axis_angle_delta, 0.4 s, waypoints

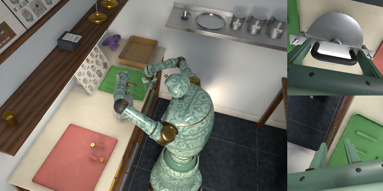R 446 -242 93, 0 1 -100, 68 74 1, 38. L 528 14 198, 0 2 -100, -14 99 2, 104. Base. Camera -116 998 1556, 29 -59 -75, -88 -47 4

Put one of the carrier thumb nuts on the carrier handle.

right position: 0.0 0.0 0.0
left position: 0.1 0.1 3.7; rotation: 0.98 0.16 0.13 0.1
base: 0.0 0.0 0.0
